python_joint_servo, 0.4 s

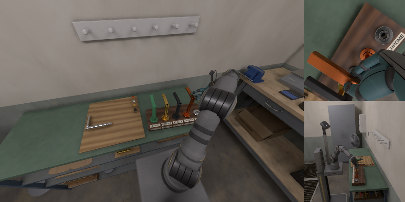R joints 44 30 -13 78 36 93 49, 411 -240 230, 34 89 -31, -6 -30 -95, 7, tips 15 35 102, 17 54 107, 3 54 107. Torso joints 577. Base. Camera 17 137 688, 65 -18 -74, -26 -97 0
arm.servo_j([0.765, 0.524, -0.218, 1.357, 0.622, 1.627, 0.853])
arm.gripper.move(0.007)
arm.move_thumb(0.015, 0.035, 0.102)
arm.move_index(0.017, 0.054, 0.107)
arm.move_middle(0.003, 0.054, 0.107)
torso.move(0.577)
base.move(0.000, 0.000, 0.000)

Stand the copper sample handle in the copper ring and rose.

arm.servo_j([0.765, 0.529, -0.219, 1.375, 0.621, 1.610, 0.840])
arm.gripper.move(0.000)
arm.move_thumb(0.018, 0.049, 0.096)
arm.move_index(0.017, 0.041, 0.103)
arm.move_middle(0.004, 0.042, 0.102)
